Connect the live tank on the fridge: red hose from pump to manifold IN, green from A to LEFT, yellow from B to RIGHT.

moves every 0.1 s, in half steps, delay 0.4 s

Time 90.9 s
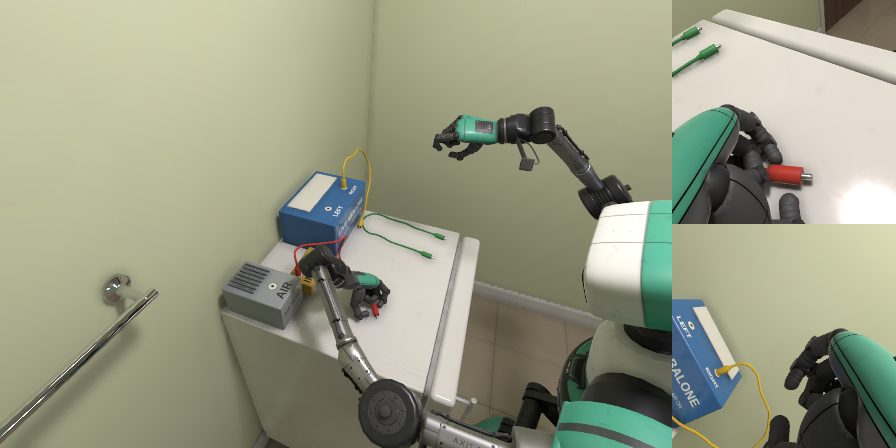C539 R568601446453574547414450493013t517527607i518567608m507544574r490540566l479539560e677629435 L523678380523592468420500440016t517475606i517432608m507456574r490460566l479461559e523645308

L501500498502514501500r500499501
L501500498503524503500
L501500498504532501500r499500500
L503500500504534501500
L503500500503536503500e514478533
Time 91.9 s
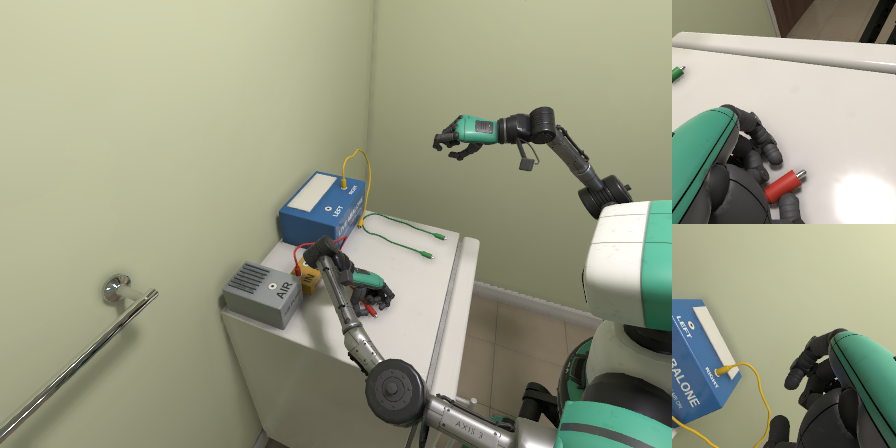C539 R568601446453574547414450493013t517527607i518567608m507544574r490540566l479539560e677629435 L523678379514593467407501462016t517475606i517432608m507456574r490460566l479461559e526642316

hold
L500500500502492501500e492494488
L499498502503482500500e485492474
L496498502504472501500
L495500503506466502500
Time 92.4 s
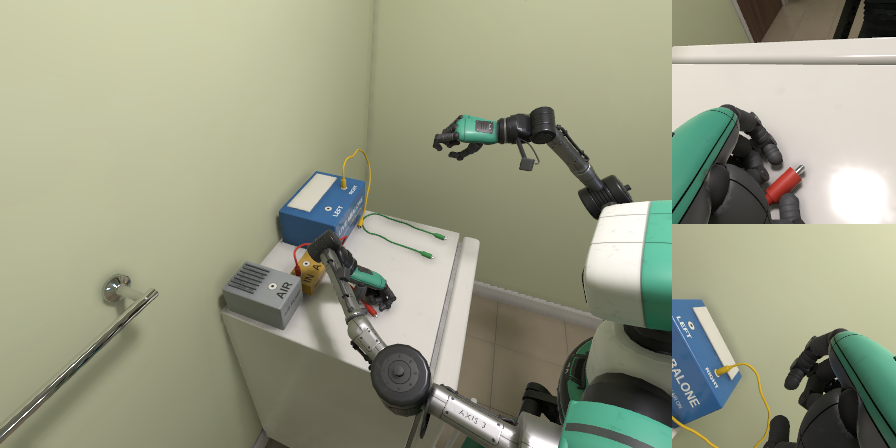C539 R568601446453574547414450493013t517527607i518567608m507544574r490540566l479539560e677629435 L523678379508594467403500477016t517475606i517432608m507456574r490460566l479461559e527639318

L495500503506470502500
L496498502504476501500
hold
hold
hold
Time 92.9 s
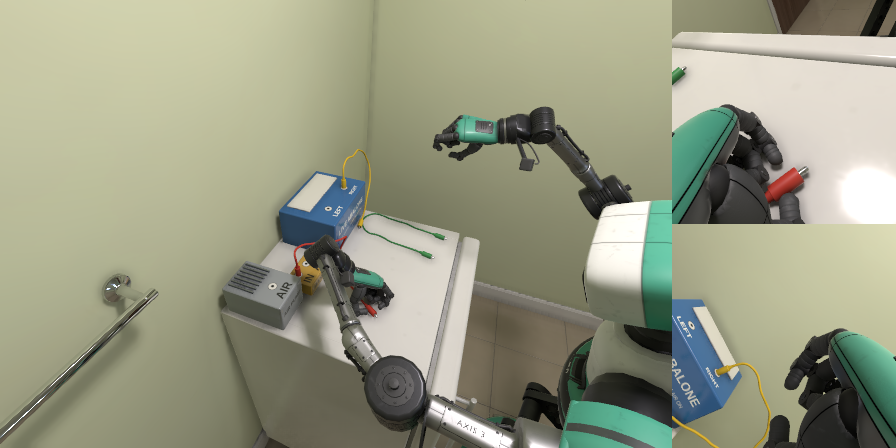C539 R568601446453574547414450493013t517527607i518567608m507544574r490540566l479539560e677629435 L523678380512595471408499460016t517475606i517432608m507456574r490460566l479461559e523639311

hold
hold
L498500499t501495500i501505500
L497500497
L497500497i500505500
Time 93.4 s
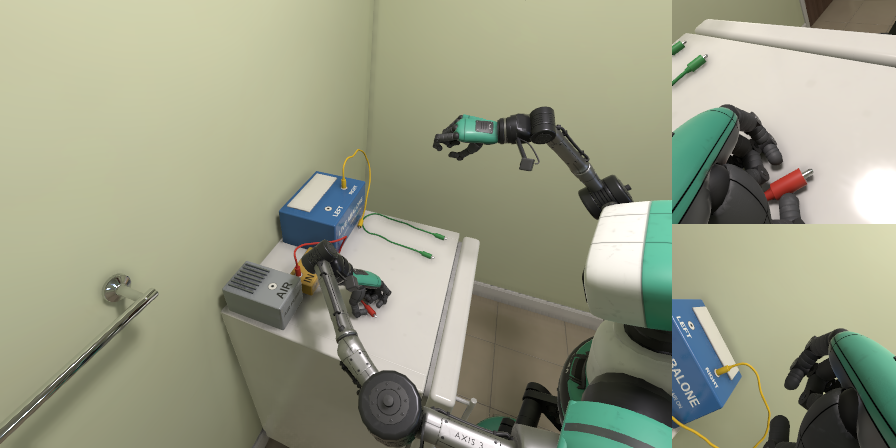C539 R568601446453574547414450493013t517527607i518567608m507544574r490540566l479539560e677629435 L522678381514596474413500451016t517475606i517432608m507456574r490460566l479461559e521640307

L496500499t500498500i500505500
Li501505500
Lt500498500i501505500
Lt500497500i501505500
Lt500499500i500501500
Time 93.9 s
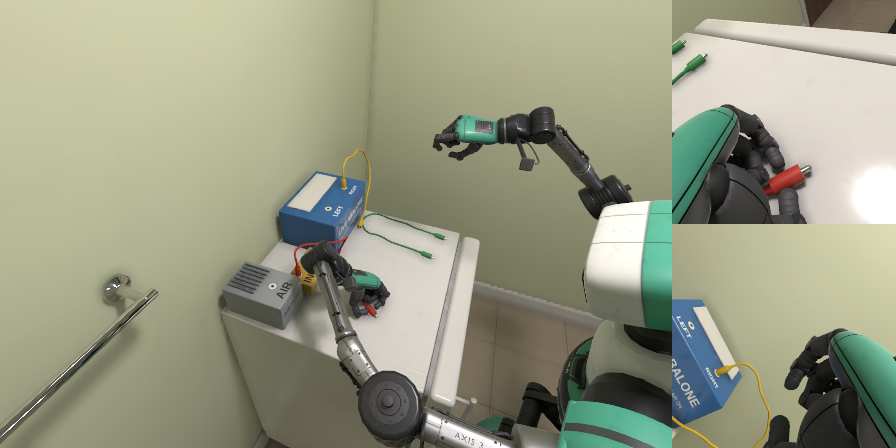C539 R568601446453574547414450493013t517527607i518567608m507544574r490540566l479539560e677629435 L522678380514596474413500451010t518471606i518436608m507456574r490460566l479461559e521640307

Lt501491495i502509494m500500499r500500499l500499499
Lt502481488i503517487m500500497r500500497l501500497
Lt503475484i505523482l501500497
Li504522484m500500497r500500497l501499497
Lt503476486i504523484m500500497r500500497l501499497
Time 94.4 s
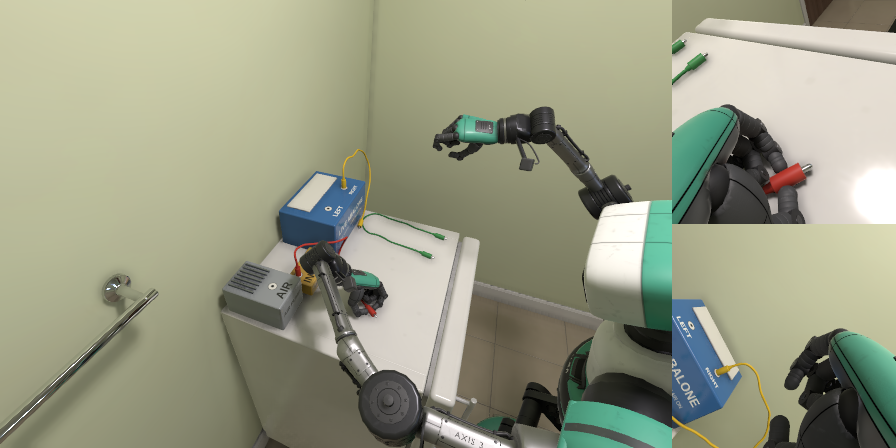C539 R568601446453574547414450493013t517527607i518567608m507544574r490540566l479539560e677629435 L521678380514596474413500451005t518469607i519442609m507456574r490460566l479461559e522640307

Li505523484m500500497
L501498498t504477485m500500497r500500497l500500498
L501494498502498501500
L498488499i506524482m500500497r500499497l500500498
L497476495502494501500
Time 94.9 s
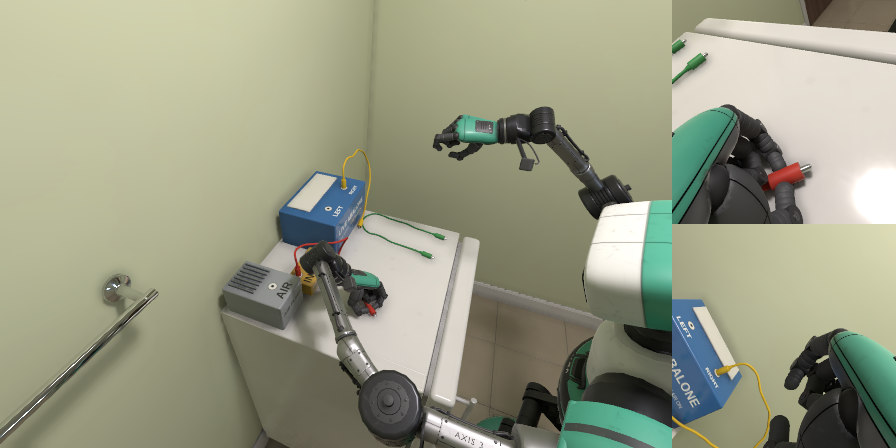C539 R568601446453574547414450493013t517527607i518567608m507544574r490540566l479539560e677629435 L521678380514596474413500451001t517465605i519443607m507456570r490460562l479460556e522640307

L493462489503488503500m500500497r500499498l500499498
L487446484505482504500e484476460
L482434477505476507500
L479424472506468508500m500499499r500499499l500499499
L479422469506464508500
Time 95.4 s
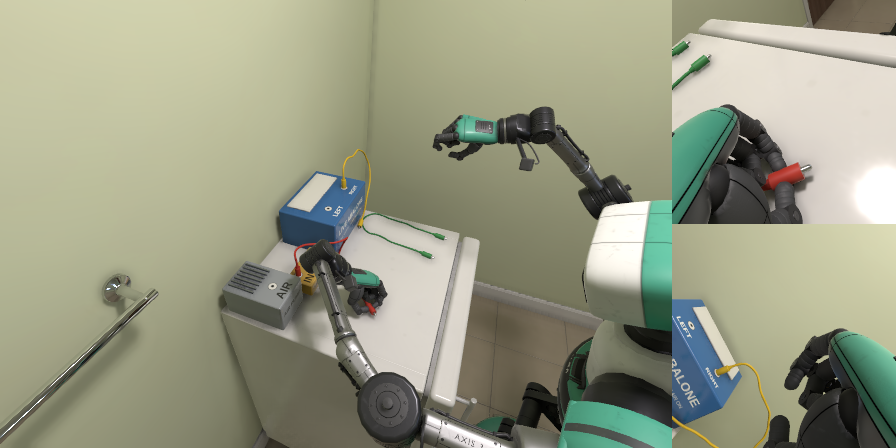C539 R568601446453574547414450493013t517527607i518567608m507544574r490540566l479539560e677629435 L521676380514596475414499449001t517465605i518443607m507456565r490459558l479460552e521639306

L477420468509464508500
L477420471509466508500r499498499e492468441
L477418471508464509500
L477418471508464509500
L476422470508466509500
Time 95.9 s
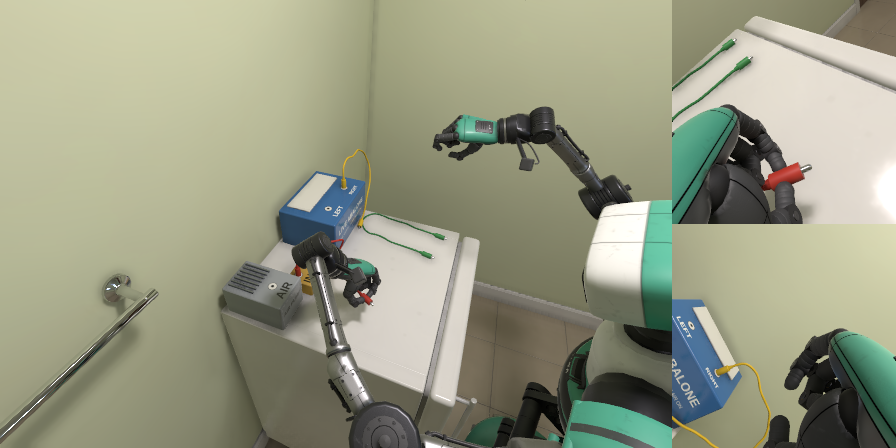C539 R568601446453574547414450493013t517527607i518567608m507544574r490540566l479539560e677629435 L516659374513598483429497429001t517465605i518443607m507455563r490458556l478458551e516633292

L473426473508468512500
L466436482508474515500
L461444491509480520500
L450458500511484527500e505474488
L444470508511490533500
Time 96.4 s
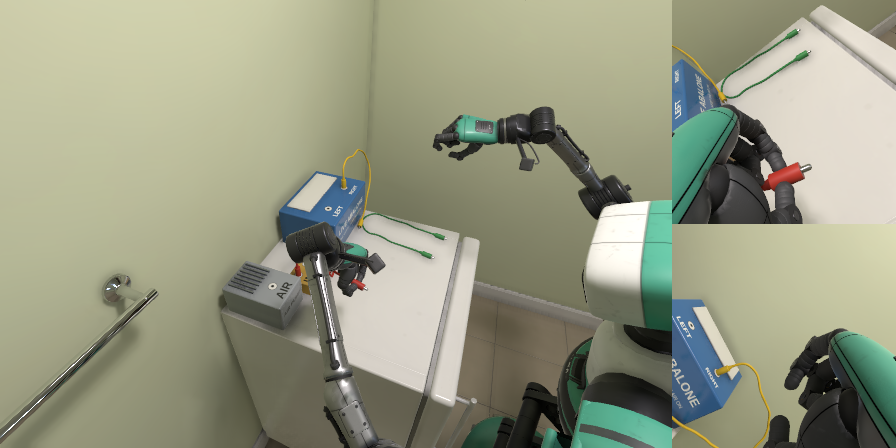C539 R568601446453574547414450493013t517527607i518567608m507544574r490540566l479539560e677629435 L510638367508600495456499410001t517465605i518443607m507455563r490457556l478458550e515625278

L439478511510494535500
L438482516510496537500
L436484517510496537500
L439486517510496537500
L442492517510496537500
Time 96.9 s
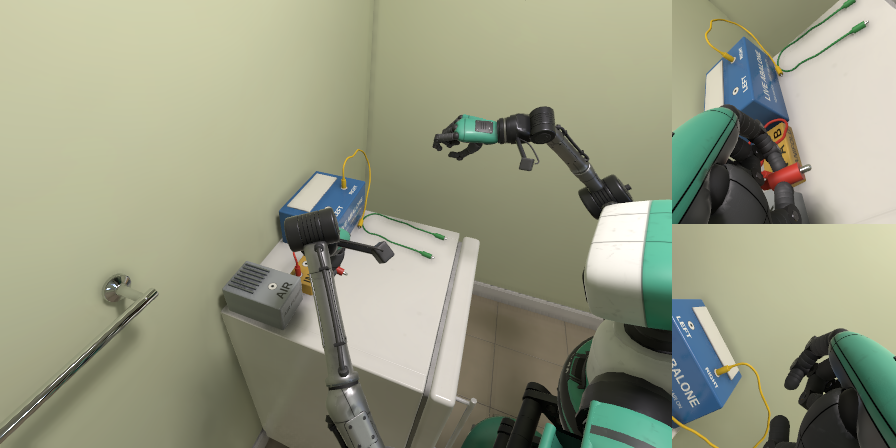C539 R568601446453574547414450493013t517527607i518567608m507544574r490540566l479539560e677628435 L497625366488599504472500404001t516465605i518443608m507455563r490457556l478458550e516619274

L445500519510496537500
L451514521509498536500e499510489
L455524522509500536500
L457532524509500536500
L458536525510500537500
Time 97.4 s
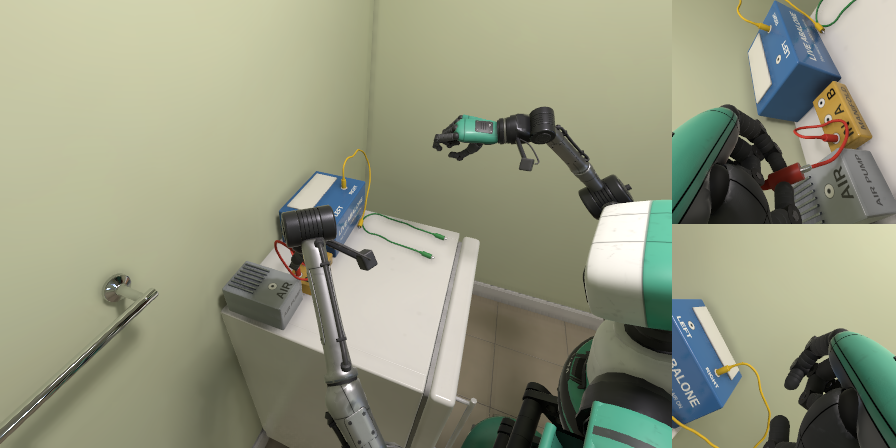C539 R568601446453574547414450493013t517527607i518567608m507544574r490540566l479539560e677629435 L479621371457589511476500403001t517465605i518443607m507455563r490457556l478458550e516618275

L458536525510500537500
L457536527510500537500
L457536527509500536500
L458536525509500536500
L465532523507500532500
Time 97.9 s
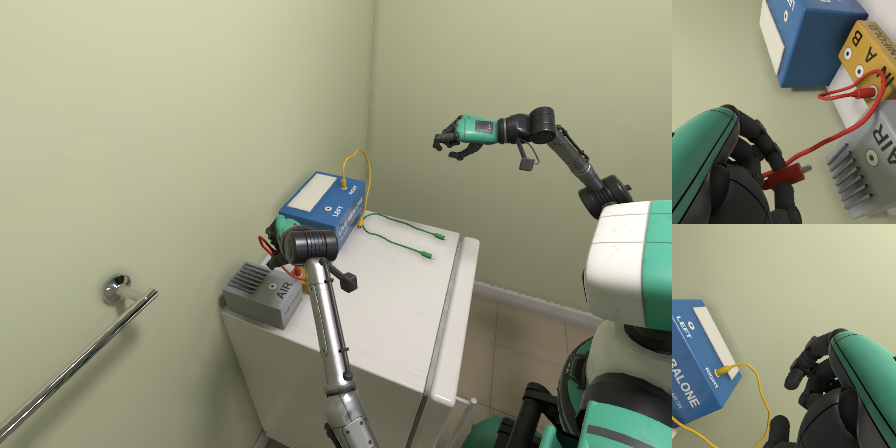C539 R568601446453574547414450493013t517527607i518567608m507544574r490540566l479539560e677629435 L466626377430570517477501403001t517465605i518443607m507455563r490457556l478458550e516623272

L472526518507500526500
L480516512506500518500
L488510505504500511500
L496504502
hold
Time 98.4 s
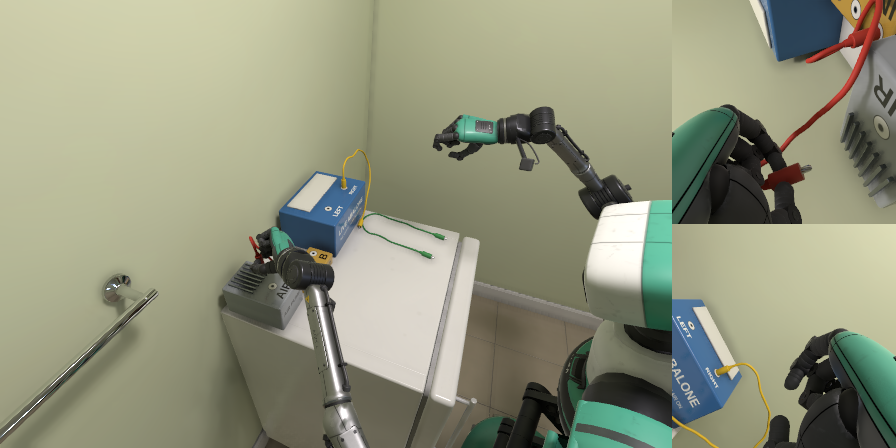C539 R568601446453574547414450493013t517527607i518567608m507544574r490540566l479539560e677629435 L455634383413545521477501403001t517465605i518443607m507455563r490457556l478458550e515630273

hold
hold
hold
hold
hold
Lt506477485
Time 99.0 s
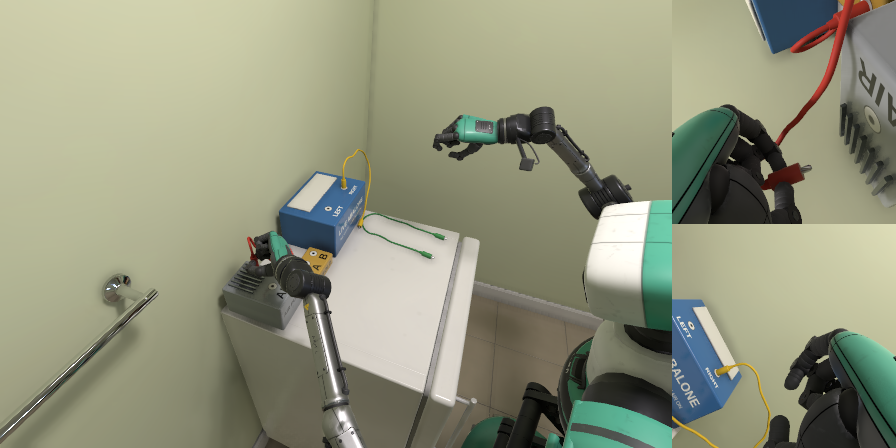C539 R568601446453574547414450493013t517527607i518567608m507544574r490540566l479539560e677629435 L451637386409534523476501403001t517465605i518443607m507455563r490457556l478458550e515633273

hold
L501500498
L507508498503500503500e499500494
L515518497506498505500
L526532493510498506500
L535542493513498506500
L529542493510498506500
L519534495507498504500
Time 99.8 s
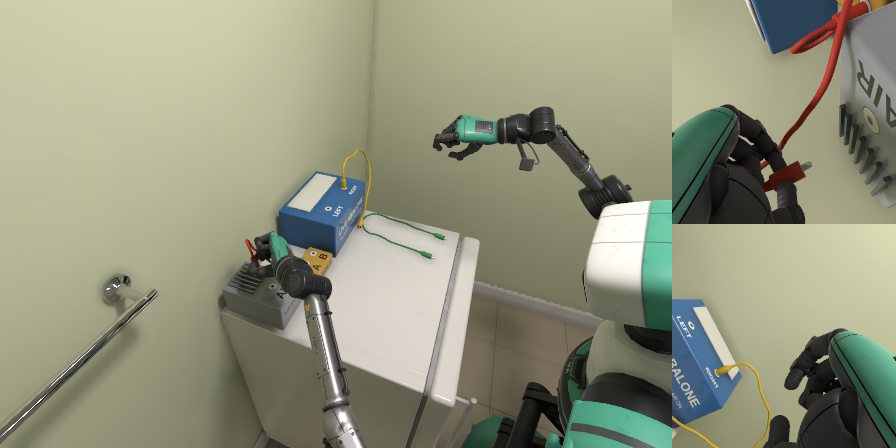C539 R568601446453574547414450493013t517527607i518567608m507544574r490540566l479539560e677629435 L452638386409534523477502403001t519465605i518443607m507455563r490457556l478458550e515633273

L510522498503500503500
L503516500
L500512500
L500512500t502477485i506524481
L500512500
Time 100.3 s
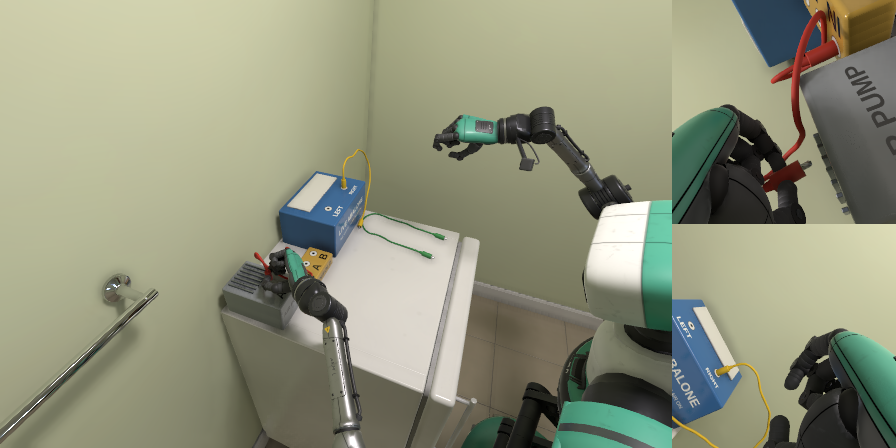C539 R568601446453574547414450493013t517527607i518567608m507544574r490540566l479539560e677629435 L458647384407527524478510403001t520465605i518443607m507455563r490457556l478458550e516642268

L500516500
hold
hold
hold
hold
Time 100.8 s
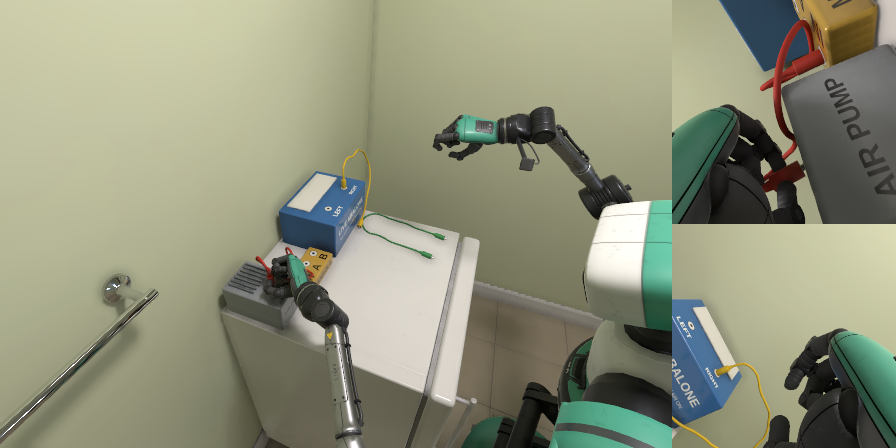C539 R568601446453574547414450493013t517527607i518567608m507544574r490540566l479539560e677629435 L459650384407526524478510403001t519465605i518443607m507455563r490457556l478458550e517644267

hold
L497508500
L497502500
L497496500
L498490499
hold
